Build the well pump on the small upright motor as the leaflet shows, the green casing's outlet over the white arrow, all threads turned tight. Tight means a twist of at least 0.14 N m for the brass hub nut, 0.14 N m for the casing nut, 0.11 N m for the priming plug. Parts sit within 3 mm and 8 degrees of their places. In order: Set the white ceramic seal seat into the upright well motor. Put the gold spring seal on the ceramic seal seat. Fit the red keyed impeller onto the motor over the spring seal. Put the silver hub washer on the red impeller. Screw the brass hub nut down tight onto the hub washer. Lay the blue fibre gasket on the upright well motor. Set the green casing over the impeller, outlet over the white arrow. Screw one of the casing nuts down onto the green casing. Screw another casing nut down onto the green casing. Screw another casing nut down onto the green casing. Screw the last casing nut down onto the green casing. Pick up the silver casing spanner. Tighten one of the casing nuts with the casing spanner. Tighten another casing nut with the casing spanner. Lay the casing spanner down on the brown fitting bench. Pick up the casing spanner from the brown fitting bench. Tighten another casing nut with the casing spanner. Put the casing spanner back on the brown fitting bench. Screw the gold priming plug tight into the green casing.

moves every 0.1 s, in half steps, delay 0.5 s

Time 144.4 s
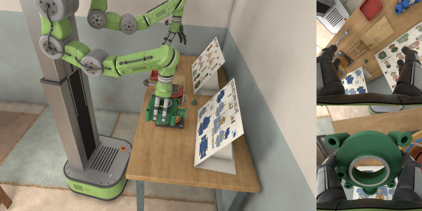C539 R512648436498600500531501595126t519429646i518571646m482572645r482428645e440605452 L534633572500600500575500567126t518582641i518418642m482418642r482582642e462599560

R521474569500558497500
R521480572500558497500
R522482577500558497500
R523484578500556497500
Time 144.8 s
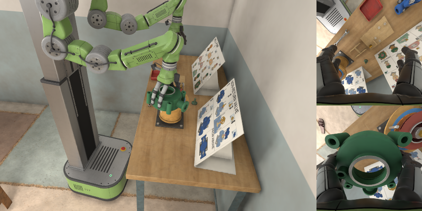C539 R517640448499600500570501571126t519429646i518571646m482572645r482428645e444602456 L534633572500600500575500567126t518582641i518418642m482418642r482582642e462599560

R523484581500552497500
R520486575500544497500
R518488566499534496500
R511496546497524497500
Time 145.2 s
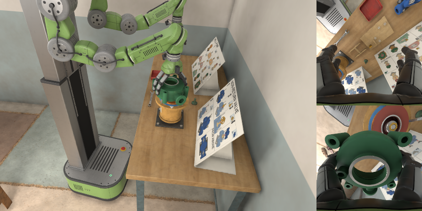C539 R522639464498600500595501532126t519429646i518571646m482572645r482428645e450603461 L534634573500600500575500567126t518582641i518418642m482418642r482582642e462599560

R505502524500516497500
R499498508
hold
hold
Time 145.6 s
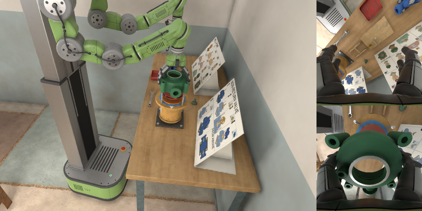C539 R527640481499600500600501497126t519429646i518571646m482572645r482428645e456604467 L534634573500600499575500567126t518582641i518418642m482418642r482582642e462599560

hold
hold
hold
R497494500497502500500
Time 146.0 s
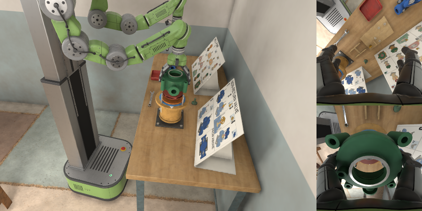C539 R528642484500600501599500490126t519429646i518571646m482572645r482428645e457607469 L534634573500600499575500567126t518582641i518418642m482418642r482582642e462599560

R496502498
R494506500496500501500
R494504500e498500501
R496504501e497500500
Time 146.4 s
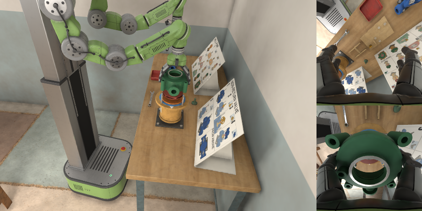C539 R528642484500600501600500490126t519429646i518571646m482572645r482428645e457607469 L534634573500600499575500567126t518582641i518418642m482418642r482582642e462599560

R496504498499500498500e496500498
R496506498e496500498
R497512500e499504498
R496516501e500502500
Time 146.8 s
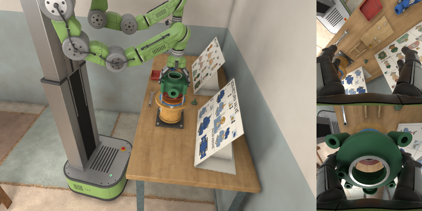C539 R528646484499600499599501489126t519429646i518571646m482572645r482428645e457609469 L534634573500600499575500567126t518582641i518418642m482418642r482582642e462599560

R497514500
R496514498
R496516498
R496516498
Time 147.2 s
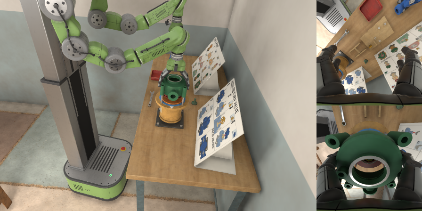C539 R528652484500600499599500489126t519429646i518571646m482572645r482428645e455611469 L534634573500600499575500567126t518582641i518418642m482418642r482582642e462599560

R496514498
R496512498
R497508500
R497498500
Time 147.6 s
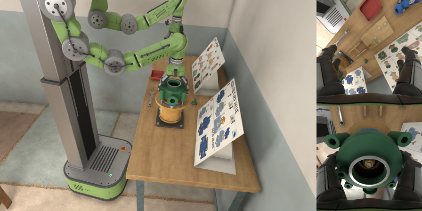C539 R528658484499600499599501489126t519429646i518571646m482572645r482428645e454614469 L534634573500600499575500567126t518582641i518418642m482418642r482582642e462599560

hold
hold
hold
R494508500t500515504i500475506m500475506r500525506
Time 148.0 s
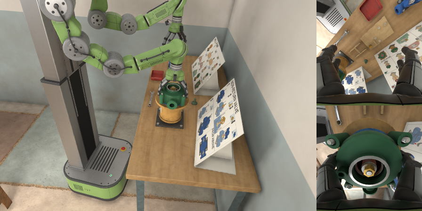C539 R528664484500600499599500489126t519428646i518571646m482572645r482428645e453616468 L534634573500600499575500567126t518582641i518418642m482418642r482582642e462599560

Rt500501500i500500501m500500501r500500501
Rt500499500i500501500m500501500r500500501
Ri500501501m500500501r500500501
Rt500499501i500500501m500499501r500501501
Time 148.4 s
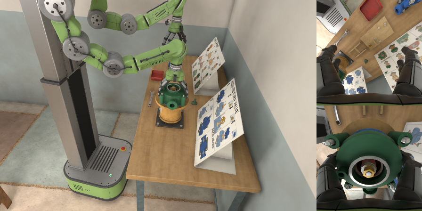C539 R528664484500600499599500489126t519429646i518571646m482572645r482428645e454616468 L534634573500600499575500567126t518582641i518418642m482418642r482582642e462599560

Rt500499501i500500501m500500501r500500501
Rt499494498i500505498m500505498r500496499
Rt499492496i500507496m500507497r500495497
Rt499493496i500507496m500506497
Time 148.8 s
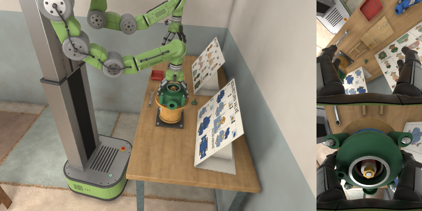C539 R528664484500600499599500489126t519425645i518575645m482576644r482423644e454616468 L533634573500600499575500567126t518582641i518418642m482418642r482582642e462599560

Rt500498498i500503498m500504498r500498498
Rt500501500i500499500m500500499r500500499
Rt500502501m500498501r500501501
Rr500501501
hold
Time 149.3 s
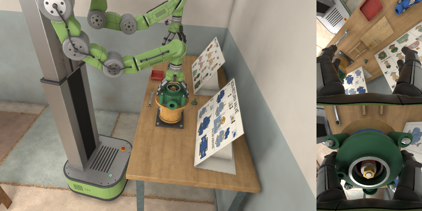C539 R528665484500600499599500489126t519417642i518582643m482583642r482418642e454616468 L533634573500600499575500567126t518582641i518418642m482418642r482582642e462599560

hold
Rm500498501
Rm500497501
R496500495
hold
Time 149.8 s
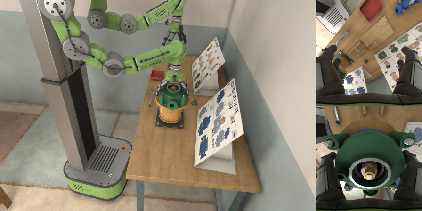C539 R528665484500600498599500489126t518418642i518582642m482584641r482418642e454616468 L533634573500600499575500567126t518582641i518418642m482418642r482582642e462599560

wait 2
Lt500499501i500500501m500500501r500500501
Lt500497502i500502502m500502502r500498502
Lt500495503i500505503m500505503r500495503
Lt500493504i500507504m500507504r500492504
Li500506503m500506503
hold
Li500502501m500502501
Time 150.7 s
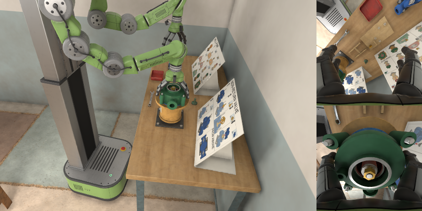C539 R528665484500600498599500490126t518418642i518582642m482582642r482418642e454616468 L534634573500600499575500567126t518581642i518418642m482418642r482582642e462599560

hold
hold
R496474498 L500502500500498500500t500494500i500507500m500507500r500493500
R496450495 L504508502500494500500t500489500i500512500m500512500r500488500
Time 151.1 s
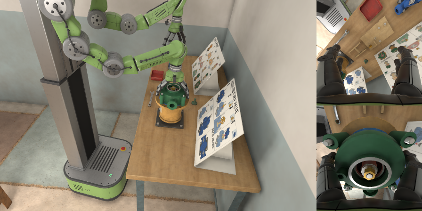C539 R528665484500600498599500490126t518418642i518582642m482582642r482418642e454616468 L534634573500600499575500567126t518574646i518426646m482425646r482575646e462599560

R489432478e507486499 L507514502502490499500t500488500i500512500m500512500r500488500e510508502
R479426455m500501500e503492495 L510518502502488499500t500490500i500512500m500512500r500488500e508508501
R465438427500498500500e502494490 L510520502499486498500t500493500i500512500m500512500r500488500e510512502
R457456405501496502500 L510522502499482498500t500495500i500512500m500512500r500488500
R452468393501496502500 L508528503500476497500t500495500i500512500m500512500r500488500
R454476389498494501500 L505532503500472497500t500494500i500512495m500512495r500488495
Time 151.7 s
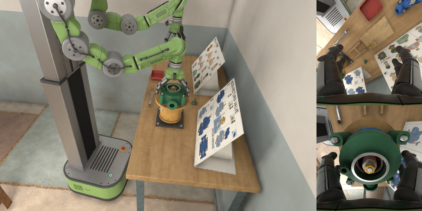C539 R527658483500600498599500490126t518418642i518582642m482581642r482418642e454614468 L535635573500600499573500569114t518566647i518435647m482435647r482565647e463600560

R467478386498494501500 L503534503499466498500t500492500i500512490m500512491r500488491
R477478385500494503500 L500536503499462498500t500491500i500513485m500513485r500487485
R479480385500494503500 L498536501500462497500t500490496i500511488m500511488r500489488
R474480385498496501500 L500536503500462497500t500491492i500511493m500510493r500489493
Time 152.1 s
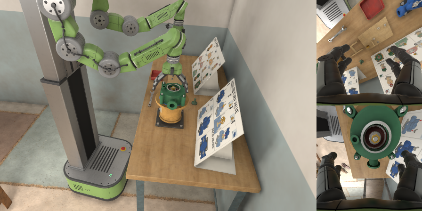C539 R520646466501600499600499491126t518418642i518582642m482582642r482418642e447611460 L538640574500600499563500577090t518556647i518450647m482449647r482551647e465604561

R465478384498496501500 L500534503500462497500t500491489i500510498m500510498r500490498
R458480388498494501500 L500530503500462497500t500488488i500510500m500511500r500489500
R451480392497494500500 L500530503500462497500t500489492i500505500m500505500r500495500
R445478397497496500500 L501530504500460497500t500491495i500504500m500505500r500496500
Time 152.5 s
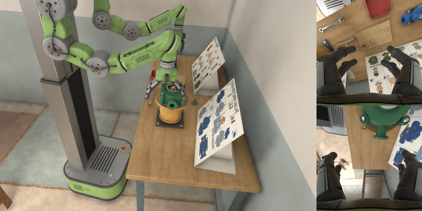C539 R514641442500600500600500496126t518418642i518582642m482582642r482418642e443607453 L538648575502600499541501591063t518546647i518467634m482467635r482533635e465611561

R438480414498496501500 L503530503500460497500t500492499r500498500
R435484435 L505530503500462497500t500494500m500502500
R441488456 L504530505500462497500t500495500
R454490471 L505530506500460497500t500500499m500501500
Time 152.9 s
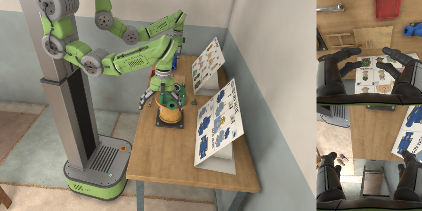C539 R507637417500600500600500500126t518418642i518582642m482582642r482418642e440602445 L539656576503600500513500599036t518531633i518479631m482478631r482521631e465617561

R475494487 L504530505500460497500t500498498i500505498m500505498r500495498
R492498497 L505528503500462497500t500498500i500501500m500500499r500499500
Re497478503 L505530503500462497500t500497500i500503499m500502499r500497499
L507530505500462497500t500498501i500498501m500497501r500502501
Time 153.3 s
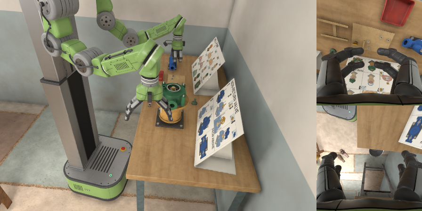C539 R494633400500600500600500502126t518418642i518582642m482582642r482418642e434599442 L540663576505600501483500599025t518522631i518481630m482481631r482519631e464621561

L504530505502462499500m500498501
L504532505502460499500
L505532503500460497500
L507532505502460496500
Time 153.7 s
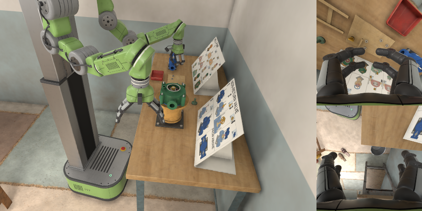C539 R489633397500600499600500502126t518418642i518582642m482582642r482418642e432596442 L542670578506600503455500589020t518520630i518483630m482484630r482516630e464623561

L507534505503462497500
L507536505502462499500
L507536505502462499500
L507536505502464499500
